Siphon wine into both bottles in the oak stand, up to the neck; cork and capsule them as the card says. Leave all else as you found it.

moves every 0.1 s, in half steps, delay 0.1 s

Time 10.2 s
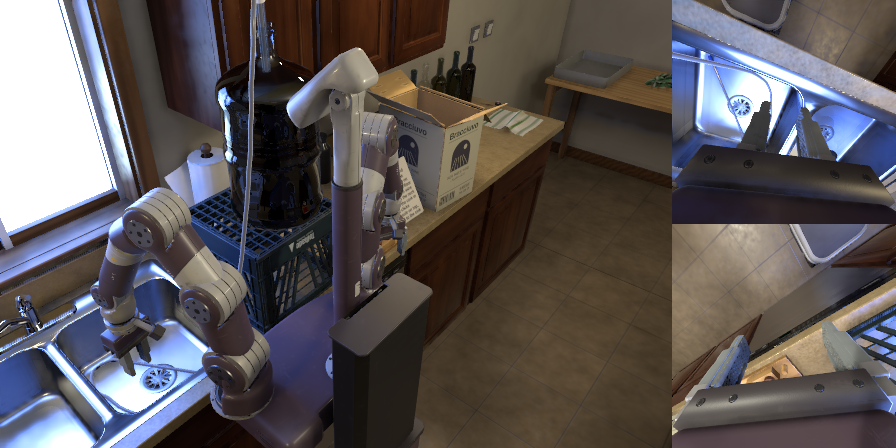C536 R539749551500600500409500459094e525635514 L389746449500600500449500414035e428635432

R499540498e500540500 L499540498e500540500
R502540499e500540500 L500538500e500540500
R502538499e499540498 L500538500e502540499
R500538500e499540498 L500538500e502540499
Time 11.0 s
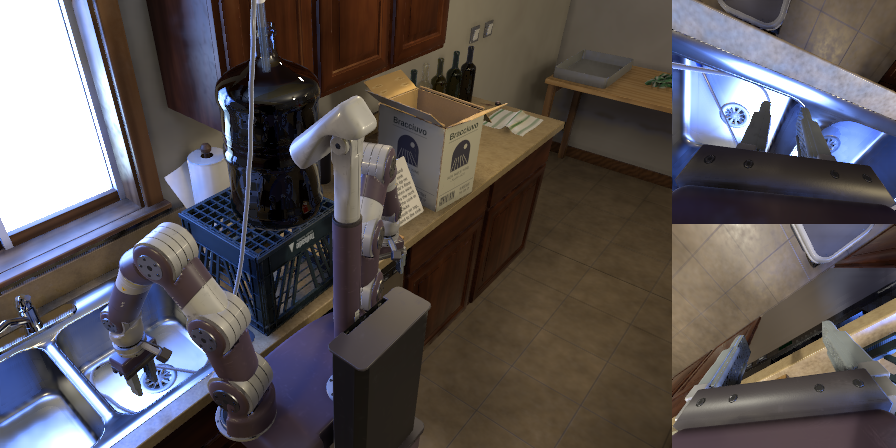C536 R538766551500600500409500459094e525652513 L389763448500600500449500414035e429653432

hold
hold
hold
hold
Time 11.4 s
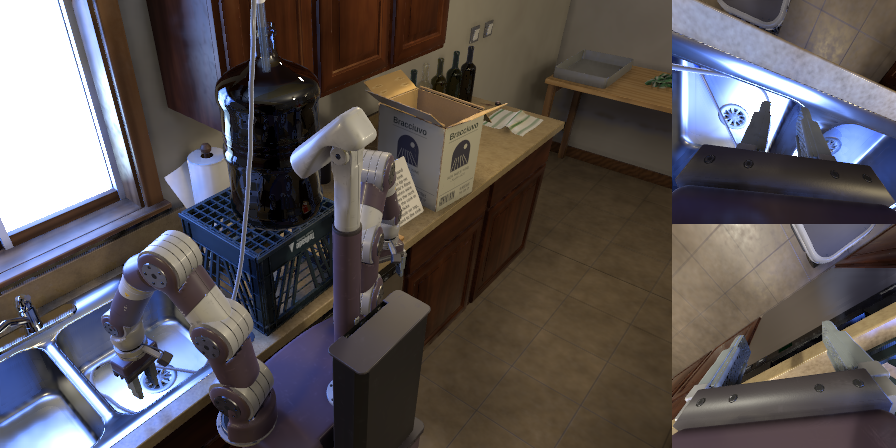C536 R539767551500600500409500459094e525653513 L389764449500600500449500414035e430653432

L489496523500498503500
L474494550501496504500
L463492573502494506500
L455490588501492509500
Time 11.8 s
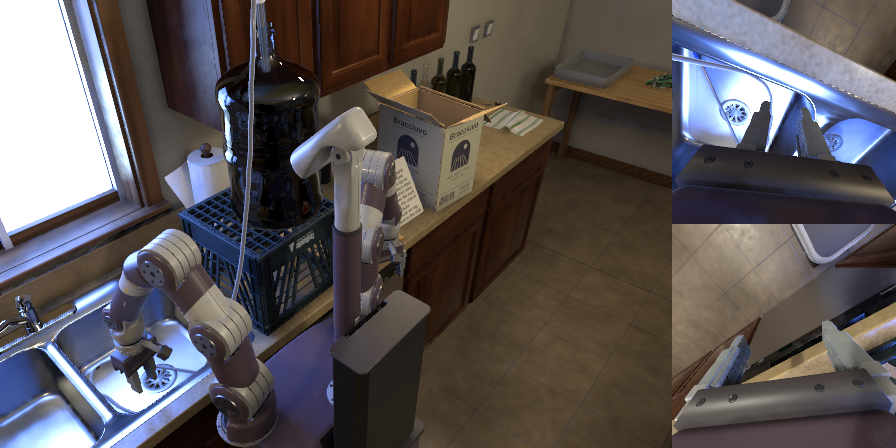C536 R539767550500600500409500459094e525653513 L386764456498600500451499413035e427655436

L453488597504490509500
L453490597507488510500
L456492593507486510500
L456498590506484508500
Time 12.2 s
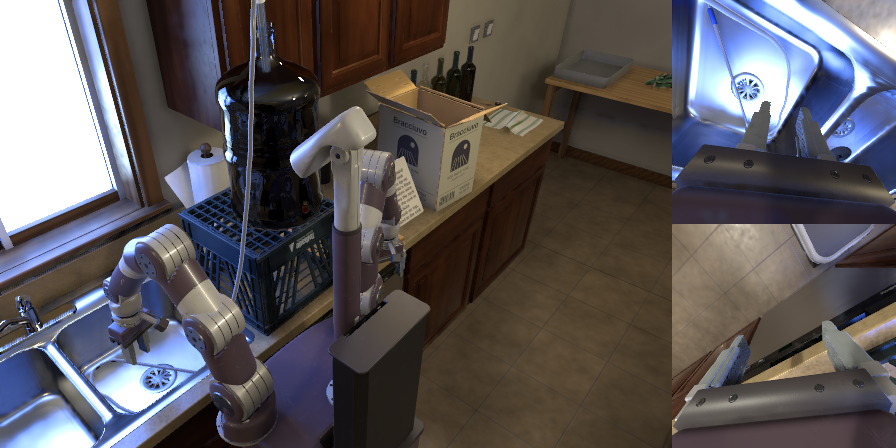C536 R538767551500600500409500459094e525653513 L374761479490600501460497409035e422660446

L457510585506484508500
L458522579507486507500
L461534569506488505500
L464544563506488505500
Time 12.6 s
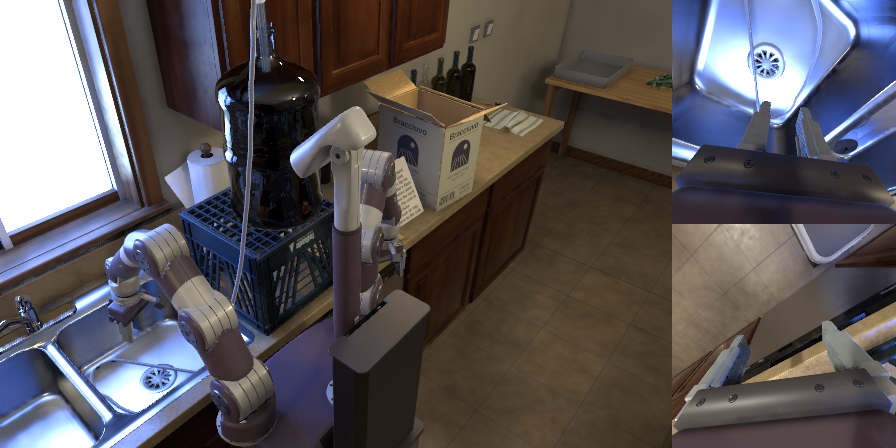C536 R538767551500600500409500459094e525653513 L365766497486599503470498405035e415669457

L466558556505490504500
L467570550503492505500
L470580544502492503500
L472588540504494502500
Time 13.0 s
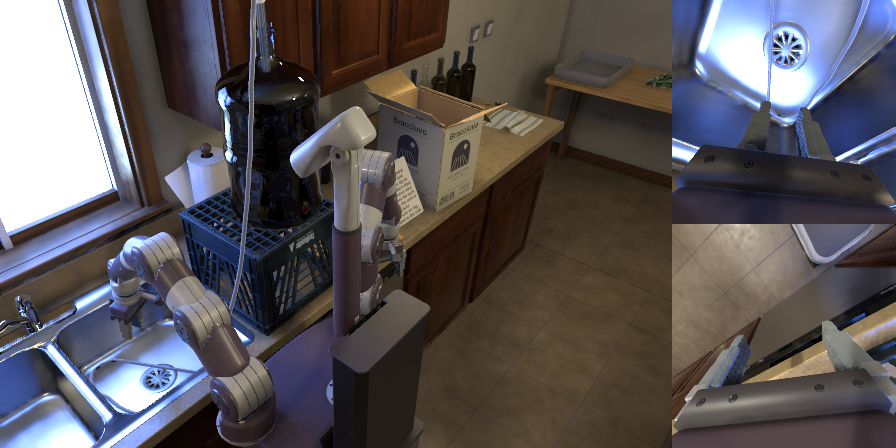C536 R538767551500600500409500459094e525653513 L358781508484599503477499403035e407684468

L472592537504496502500
L473590534501496502500
L476578529501496502500
L483560522502496503500
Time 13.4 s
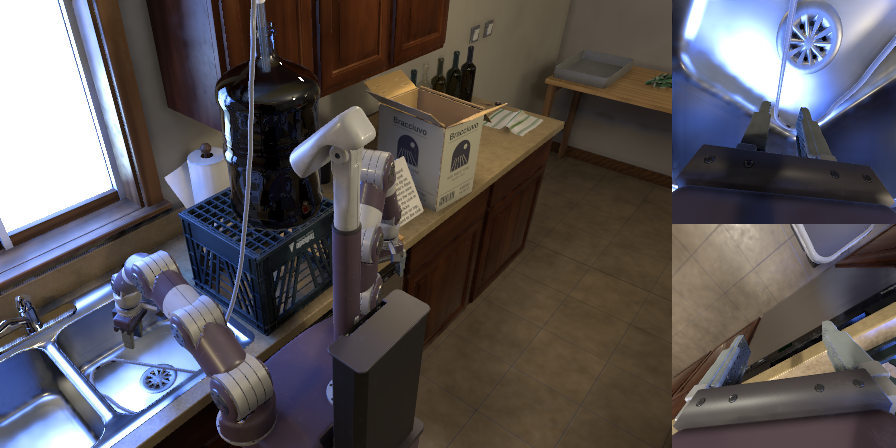C536 R538767551500600500409500459094e525653513 L352801516484599502481499402035e401704475

L490532510
hold
L499498498
hold
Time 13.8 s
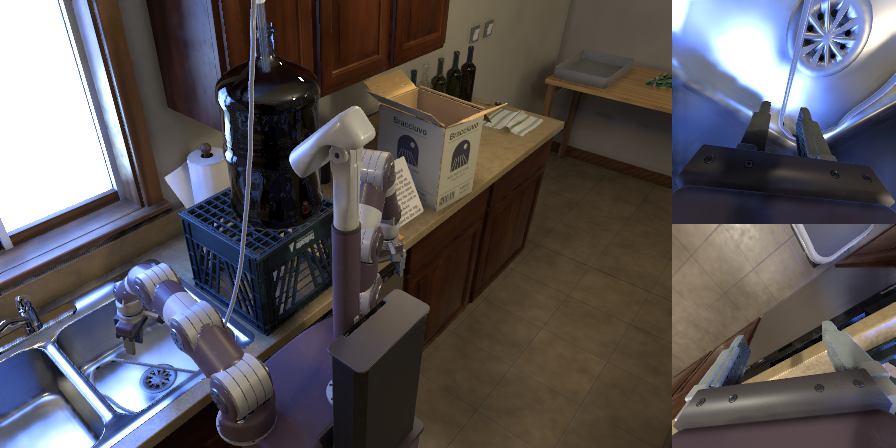C536 R539767551500600500409500459094e525653513 L351805518483598503482500402035e401708476

hold
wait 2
L500496497
hold
hold
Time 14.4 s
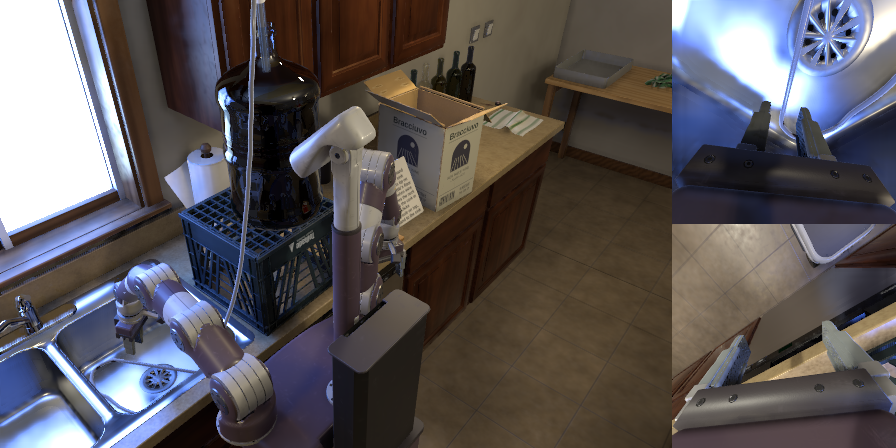C536 R538767551500600500409500459094e525653513 L351805518483598503481500402035e401708476

L499498498
hold
L499514496
L500540493500502500500
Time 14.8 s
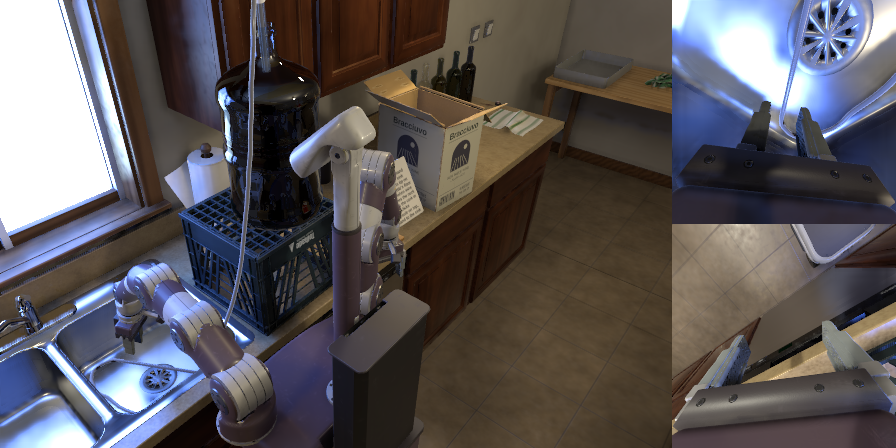C536 R539767551500600500409500459094e525653513 L350807517483598503481500402035e400709476

L499556491
L497556492502502499500
L498548494
L500536497
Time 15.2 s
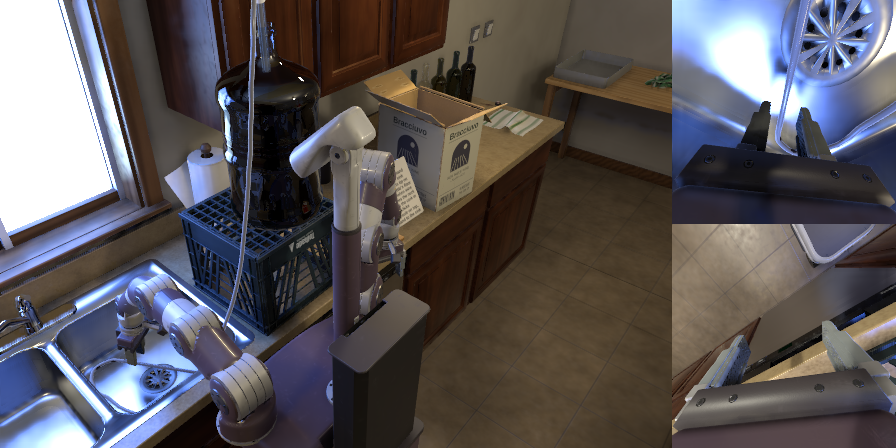C536 R538767551500600500409500459094e525653513 L350819516484599503480500402035e399719476

L502526499
L503524498
L502518499
hold
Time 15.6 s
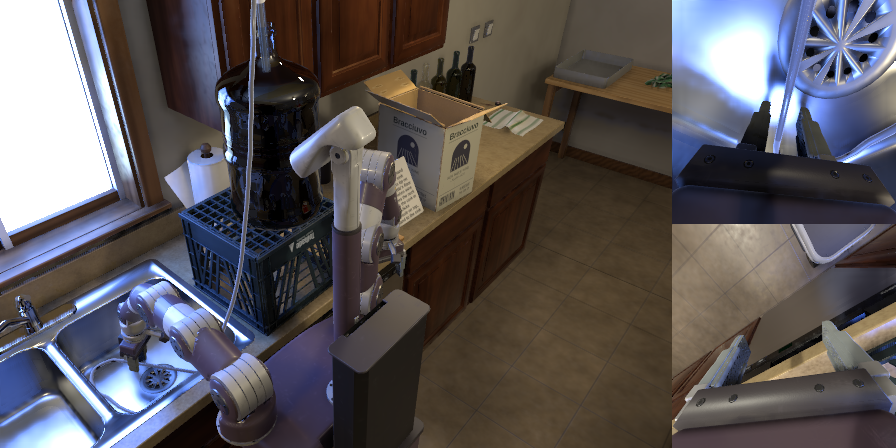C536 R539767551500600500409500459094e525653513 L350822516483599504480500402035e398723477

L500510497
hold
hold
L500504497500500500481
L500500497500500500465
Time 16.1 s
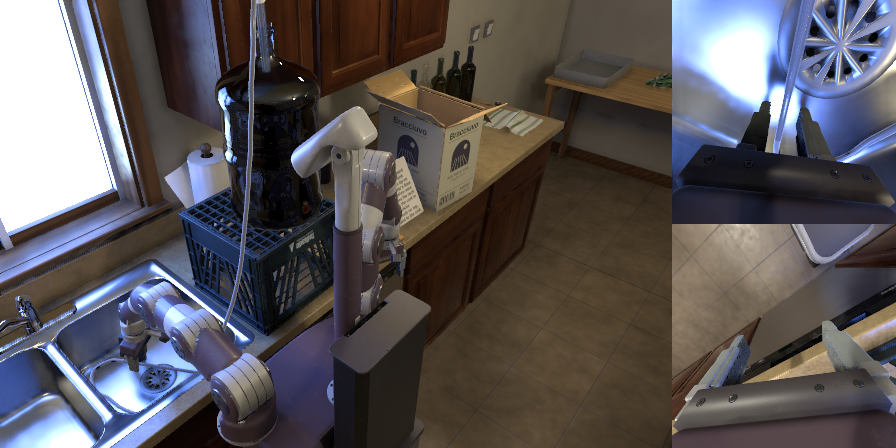C536 R539767551500600500409500459094e525653513 L350822516483599503480500402032e399723477

L500498497
L500498497
hold
L502494499503502500500
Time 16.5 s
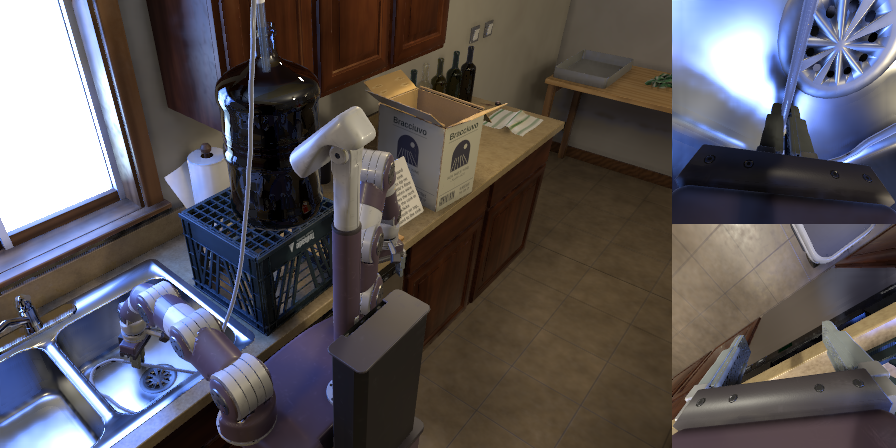C536 R538767551500600500409500459094e525653513 L350822516483599503480500402009e399723477

L498470501508504504500
L498438504513506508500
L497410507516508513500
L497392510520510515500
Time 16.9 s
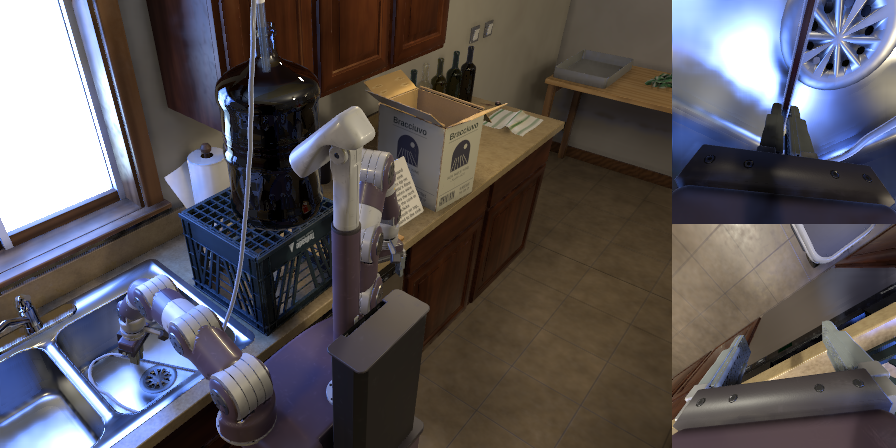C536 R538767551500600500409500459094e525653513 L350814517479597511476506403009e400709474

L497386510522512517500
L497388507521512519500
L500390507519514521500
L503398508516516523500
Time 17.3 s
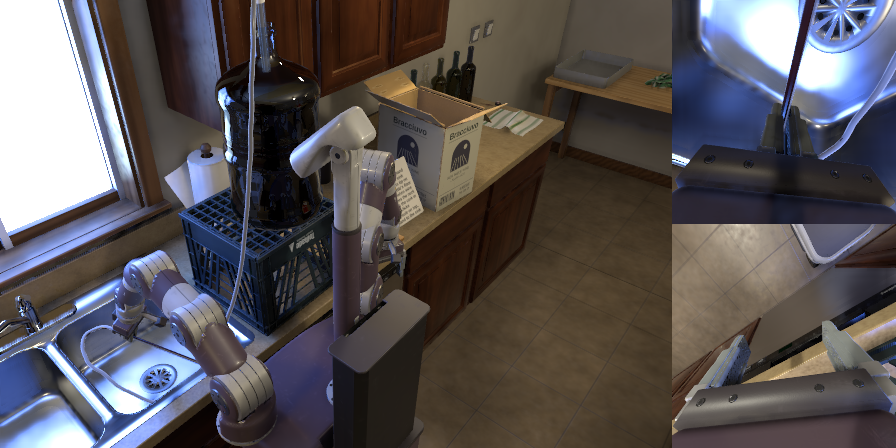C536 R538767551500600500409500459094e525653513 L349786520465588531464518409009e406687467

L505422504512514521500
L506446501508510514500
L504456502506508513500
L504458502505508514500
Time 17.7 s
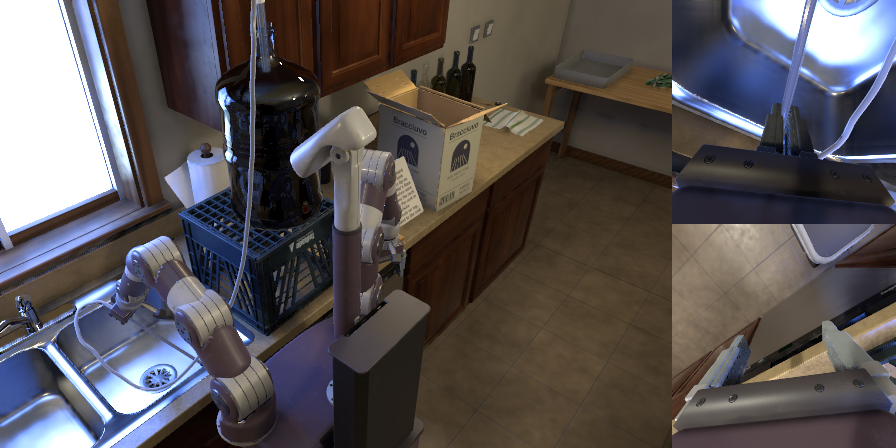C536 R539767551500600500409500459094e525653513 L350774521458581540454519413009e411678463

Re501500502 L507456500505508514500e527486476
L509450499506508515500
L509446499507508517500
L507444500507510517500
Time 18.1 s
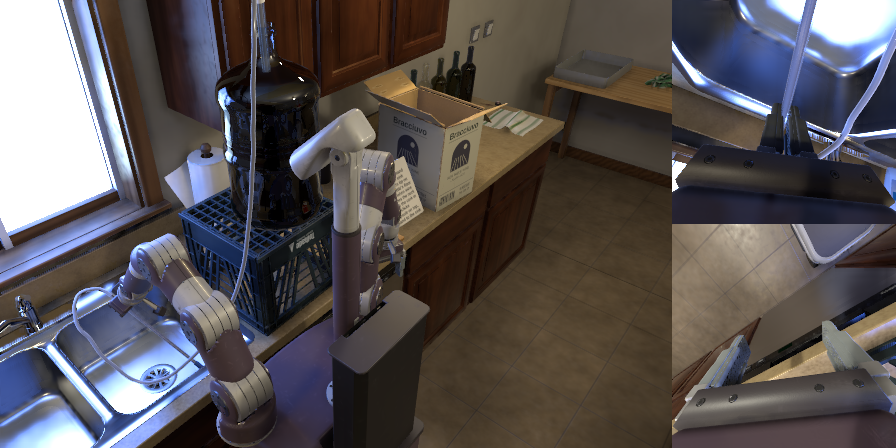C536 R539767551500600500409500459094e525653513 L352762521451573548446517418009e417673458

L510430497509510520500
L514406492513510525500
L515390487514508530500
L516384484515508531500
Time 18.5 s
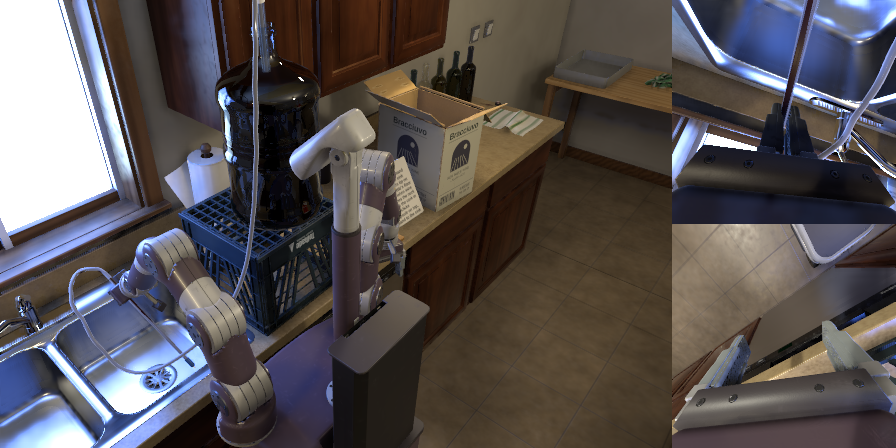C536 R538767551500600500409500459094e525653513 L355743520442558557437513423009e426664450

L514386482514508530500
L514386482515506528500
L514386478514504527500
L513386474513502525500
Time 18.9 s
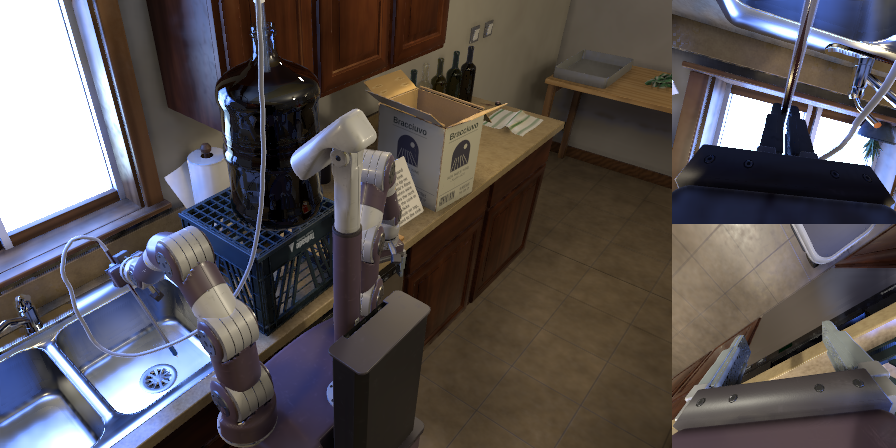C536 R538767551500600500409500459094e525653513 L358718516434538565431506428009e437656439

L512388469513500525500
L511388463513498522500e547472452
Re500500500 L509390457513496518500e545470453
L509394454510494515500e548474454
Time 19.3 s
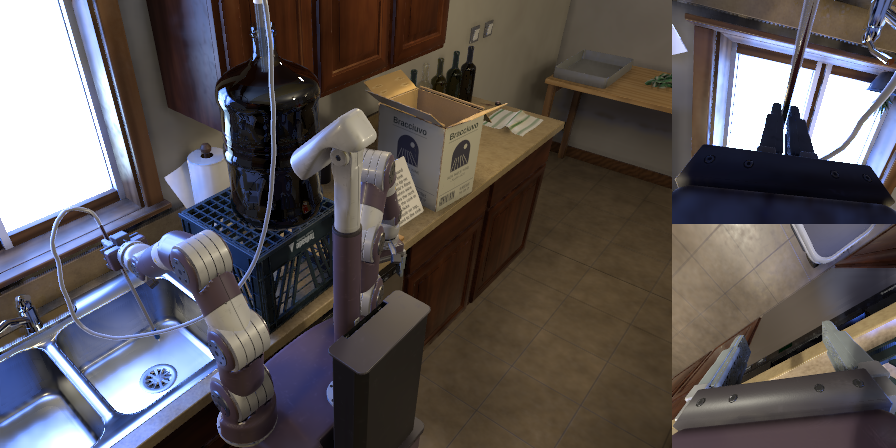C536 R539767551500600500409500459094e525653513 L361693508429520567431501427009e448650428

L507396451510492515500
L505396448509492513500
L505396445510490510500
L504396443510490510500
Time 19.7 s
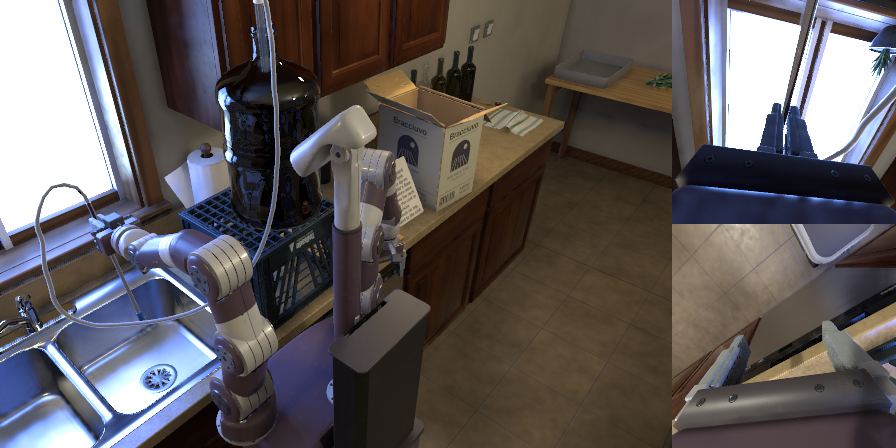C536 R539767551500600500409500459094e525653513 L363671497424508564436500423009e459648418

L504396443509490513500
L504396443509490513500
L504398443511490512500
L504398443509488513500
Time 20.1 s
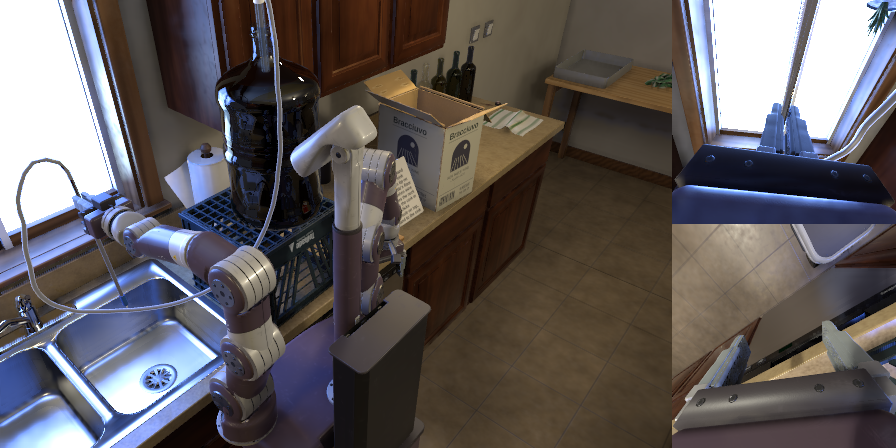C536 R539767551500600500409500459094e525653513 L365648485419497559441500419009e468648412

L504396443509488513500
L505398442508488511500
L505410448508490511500
L503428459505492511500
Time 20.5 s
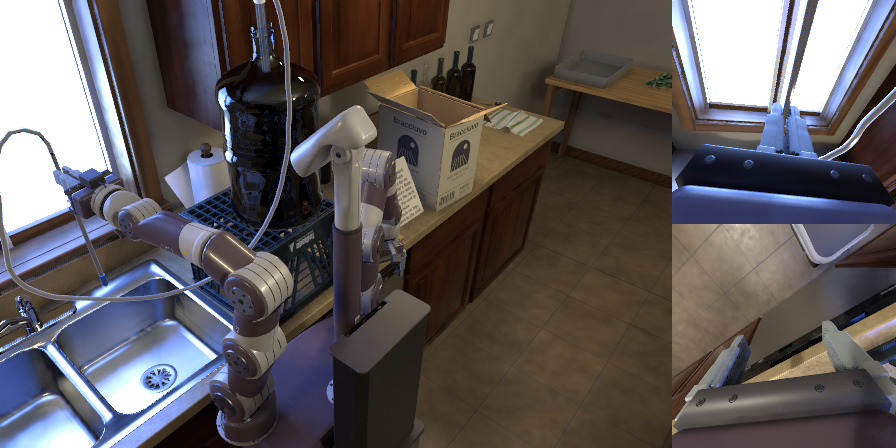C536 R539767550500600500409500459094e525653513 L367627473415486551448501414009e474649410

L499456474502494506500
L497482490501498502500
L498496497
hold
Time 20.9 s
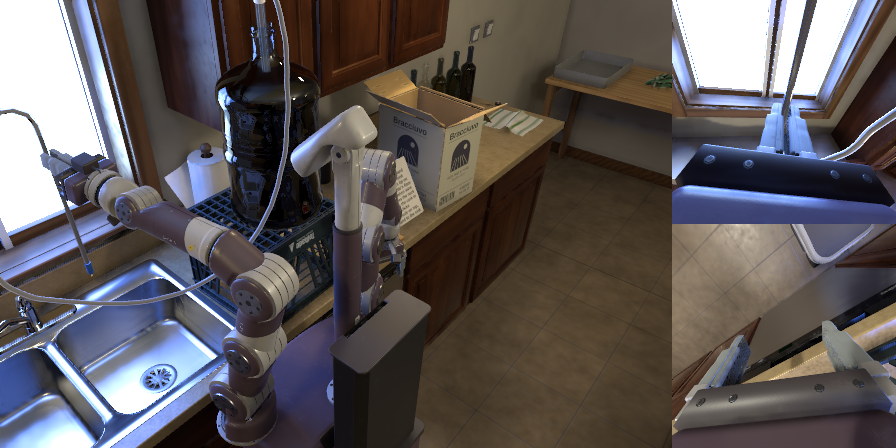C536 R539767551500600500409500459094e525653513 L367621470414483548451500413009e475649410

hold
L499500498
hold
hold
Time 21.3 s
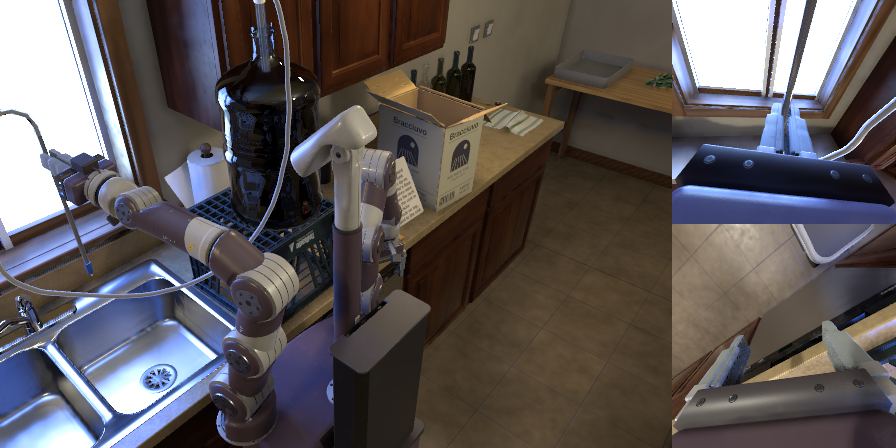C536 R539767551500600500409500459094e525653513 L367621470414483548451500413009e475649410

hold
B498496500
B495490500
B491483500
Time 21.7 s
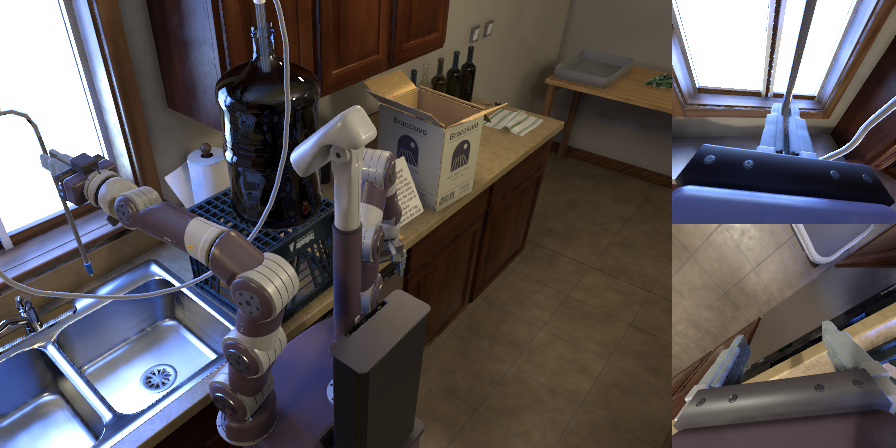C536 R539767551500600500409500459094e527653514 L367622470414483548451501413009e477649411

B487477500
B483471500
B480465499
B478460499
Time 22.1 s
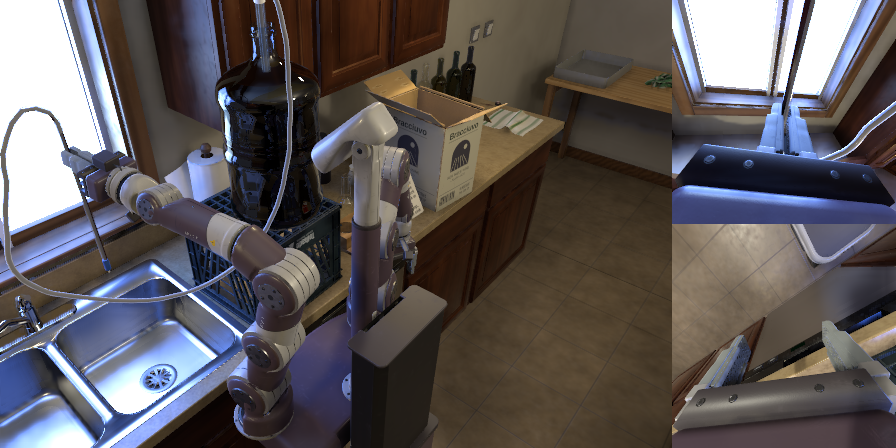C536 R552767555500600500409500459094e541653519 L380621475414483548451501413009e491649416

B475455500
B472451500
B470447499
B469444499
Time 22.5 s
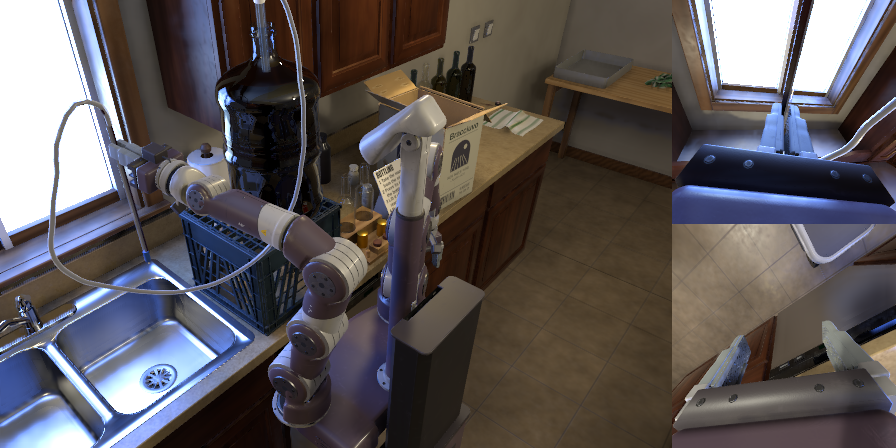C536 R574767563500600500409500460094e564653527 L402621483414483548451500413009e514649424

B468442499
B466440499
B466439500
B466439500
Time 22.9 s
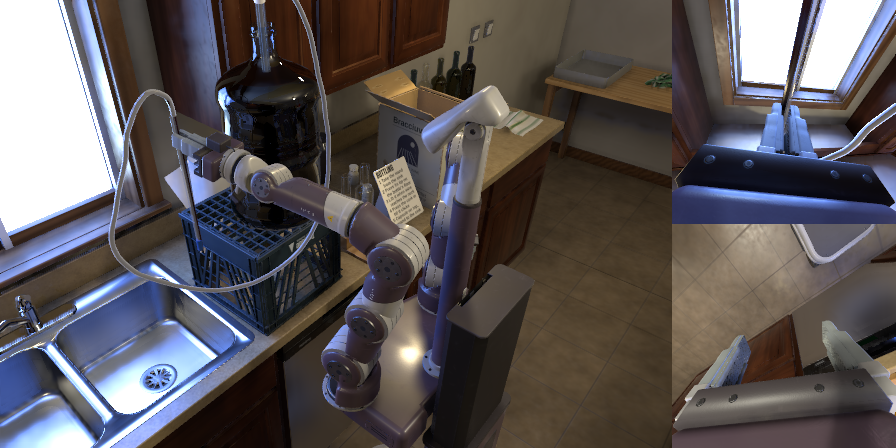C536 R607767574500600500408500460094e593653537 L435621495414483549451500413009e542649434

B466439499
B466440499
B468443499
B469445500
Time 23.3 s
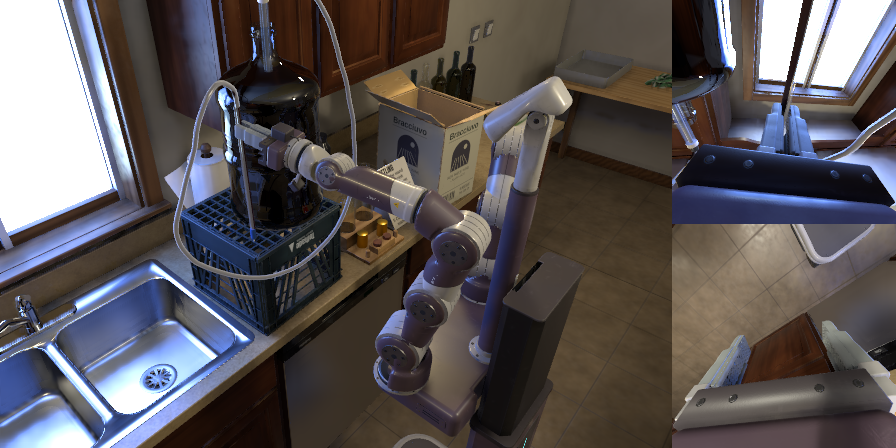C536 R632767583500600500408500460094e622653547 L461621504414483549450500413009e571649444

B471448500
B473452499
B476457499
B479462500
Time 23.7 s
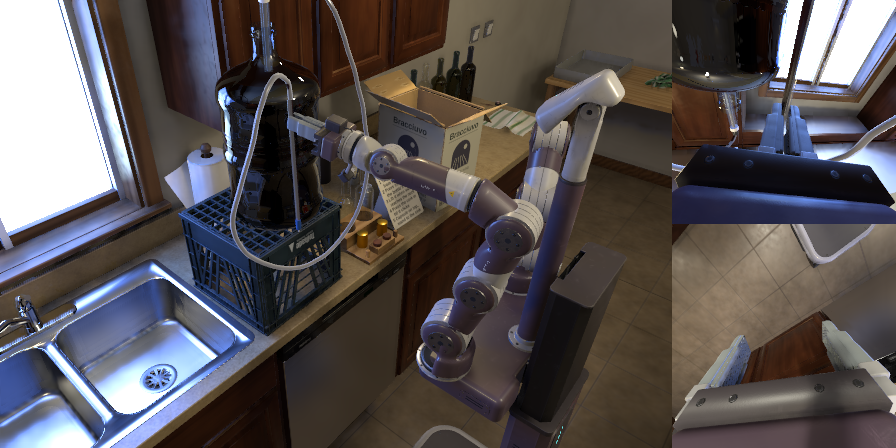C536 R660767592500600500408500460094e645653555 L488621514414483549450500413009e594649452

B482467500
B485473500
B488479500
B492486500
